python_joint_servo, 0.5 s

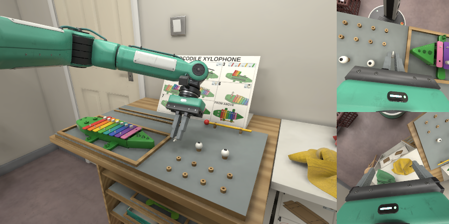R joints 102 37 -86 100 -79 99 -110, 576 -154 281, 0 0 -100, 10 100 0, 110. L joints 84 44 -100 85 118 -97 56, 535 260 65, -58 -17 -79, -28 96 0, 11. Torso joints 638. Base. Camera 197 -109 336, 60 71 -36, 76 -65 -4
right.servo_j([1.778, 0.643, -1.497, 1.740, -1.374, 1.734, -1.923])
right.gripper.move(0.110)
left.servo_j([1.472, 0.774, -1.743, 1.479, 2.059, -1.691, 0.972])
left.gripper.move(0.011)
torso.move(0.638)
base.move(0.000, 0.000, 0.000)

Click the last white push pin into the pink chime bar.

right.servo_j([1.770, 0.644, -1.502, 1.743, -1.381, 1.727, -1.923])
left.servo_j([1.574, 0.959, -1.741, 1.788, 1.821, -1.506, 1.204])
left.gripper.move(0.000)
torso.move(0.643)
